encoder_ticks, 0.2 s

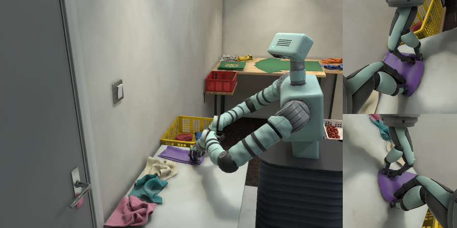R joints 46 39 -58 101 46 -68 63, 497 -80 127, 2 2 -100, 90 44 3, 7, tips 13 30 105, 18 49 107, 3 51 105. L joints 53 27 -62 91 46 -67 61, 507 -7 127, 2 -2 -100, -85 53 -3, 5, tips 13 -32 105, 18 -48 106, 3 -52 105. Torso joints 240. Base. Camera 147 1504 997, 29 -89 -36, -96 -29 -3
2574,2497,1387,3200,2567,1280,2770,7,13,30,105,18,49,107,3,51,105,2653,2354,1346,3078,2570,1282,2739,5,13,-32,105,18,-48,106,3,-52,105,240,0,0,2048

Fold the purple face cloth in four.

2573,2496,1385,3195,2567,1281,2767,0,12,36,104,18,47,105,3,50,105,2652,2353,1344,3072,2571,1284,2737,0,15,-53,96,16,-31,99,4,-44,102,240,0,0,2048
